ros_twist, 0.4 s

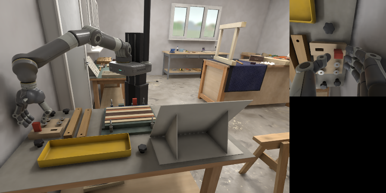R 793 184 940, 5 -4 -100, 81 -58 7, 42, tips 0 -34 176, 30 31 178, 0 31 178, -30 32 178. Base. Camera 908 1037 1353, -69 -62 -37, -68 73 3

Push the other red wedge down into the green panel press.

twist: {linear: {x: 0.001, y: 0.002, z: -0.041}, angular: {x: 0.00, y: 0.00, z: 0.00}}
gripper: {position: 0.043}
thumb: {thumb_x: 0.000, thumb_y: 0.000, thumb_z: 0.000}
index: {index_x: 0.000, index_y: 0.000, index_z: 0.000}
middle: {middle_x: 0.000, middle_y: 0.000, middle_z: 0.000}
ring: {ring_x: 0.000, ring_y: 0.000, ring_z: 0.000}
cmd_vel: {linear: {x: 0.000, y: 0.000}, angular: {z: 0.000}}
